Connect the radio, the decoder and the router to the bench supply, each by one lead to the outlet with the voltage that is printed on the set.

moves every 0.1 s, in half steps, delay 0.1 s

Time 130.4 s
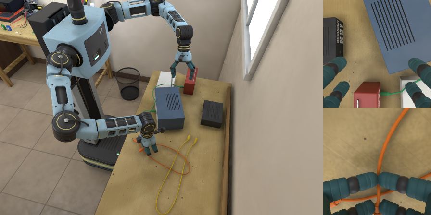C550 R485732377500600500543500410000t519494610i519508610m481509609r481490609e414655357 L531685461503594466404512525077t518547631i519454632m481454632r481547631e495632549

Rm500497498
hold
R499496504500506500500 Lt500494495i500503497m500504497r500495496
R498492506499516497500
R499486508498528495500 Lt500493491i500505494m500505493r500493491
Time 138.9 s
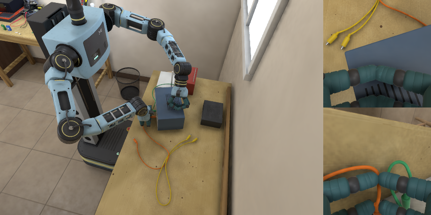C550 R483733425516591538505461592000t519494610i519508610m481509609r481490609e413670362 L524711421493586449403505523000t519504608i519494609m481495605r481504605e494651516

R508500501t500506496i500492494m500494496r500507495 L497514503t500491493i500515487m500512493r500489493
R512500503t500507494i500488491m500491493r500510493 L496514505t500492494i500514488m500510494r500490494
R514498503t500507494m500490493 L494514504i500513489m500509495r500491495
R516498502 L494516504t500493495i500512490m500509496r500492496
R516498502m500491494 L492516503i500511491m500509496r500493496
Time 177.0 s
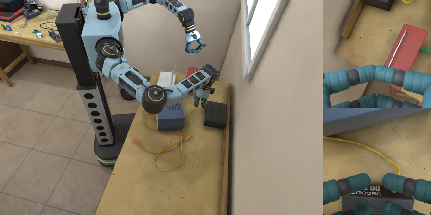C550 R548708425500600501503499600010t519486608i519512607m481512607r481488607e485652381 L555682505535585461406529480000t519503608i519494609m481495607r481504607e488631587

R423502353480454458500m500503502r500497502
R413514362483458474500i500503502r500497502
R406526374487460488500
R398536388493462506500
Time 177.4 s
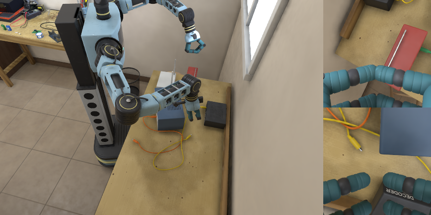C550 R538709404520598494482509598013t519485609i519514609m481515609r481485609e460642366 L554682505535585461406529480000t519503608i519494609m481495607r481504607e488631587

R396544400497464518500
R396552411500468528500
R402556422499472534500
R422564443497478540500
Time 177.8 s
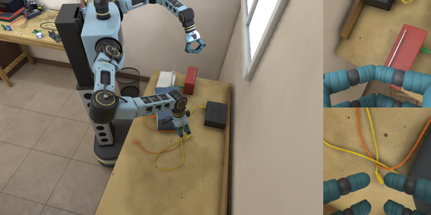C550 R521717388511599496462508592013t519485609i519515609m481515609r481485609e447635364 L554682505535585461407529480000t519503608i519494609m481495607r481504607e488631587

R443570464493484540500
R463570485491490539500
R475562497490494535500
R487540501492496525500
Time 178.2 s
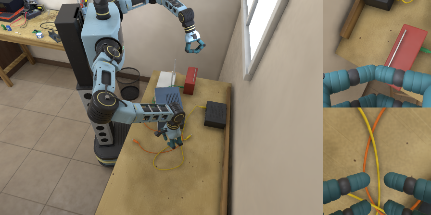C550 R511729381488599493453501588013t519485609i519515609m481515609r481485609e453640365 L555682505535585461407529480000t519503608i519494609m481495607r481504607e488631587

R492520503
hold
hold
hold
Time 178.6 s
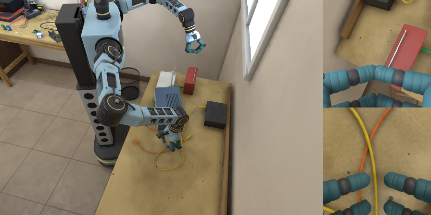C550 R510732382482598490452500588013t519485609i519515609m481515609r481485609e456642365 L554682505535585461407529480000t519503608i519494609m481495607r481504607e488631587

hold
hold
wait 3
R498514499
R501528498
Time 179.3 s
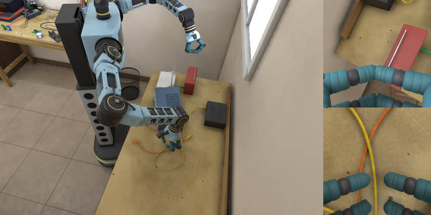C550 R510732382482598490452500588013t519485609i519515609m481515609r481485609e456642365 L555682505535585461407529480000t519503608i519494609m481495607r481504607e488631587

R501536498
R498532499
hold
R497508501
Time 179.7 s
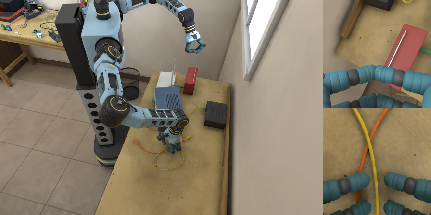C550 R511738381482598490452500588013t519485609i519515609m481515609r481485609e458645366 L555682505535585461407529480000t519503608i519494609m481495607r481504607e488631587

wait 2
Rm500500501
hold
Rt500505500i500495500m500496501r500504501
hold
